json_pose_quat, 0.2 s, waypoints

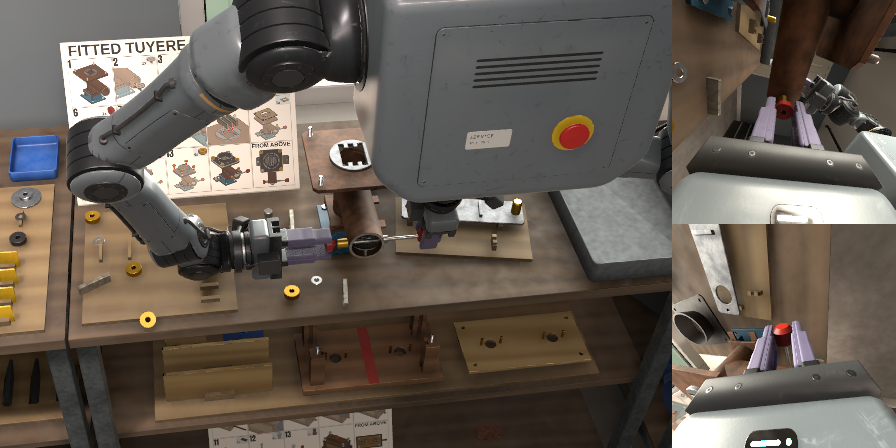R 263 -29 920, 30 0 -96, -96 0 -30, 24. L 266 147 915, 0 -100 0, 5 0 100, 25. Base. Camera -872 362 2075, 71 -15 -69, -17 -99 4
{"right": {"position": [0.263, -0.029, 0.920], "rotation": [0.104, -0.699, 0.699, -0.107], "gripper": 0.024}, "left": {"position": [0.266, 0.147, 0.915], "rotation": [0.706, 0.707, 0.018, -0.021], "gripper": 0.025}, "base": [0.000, 0.000, 0.000]}

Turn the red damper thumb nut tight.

{"right": {"position": [0.262, -0.027, 0.920], "rotation": [0.106, -0.699, 0.700, -0.103], "gripper": 0.001}, "left": {"position": [0.265, 0.147, 0.914], "rotation": [0.690, 0.696, -0.147, 0.137], "gripper": 0.019}}
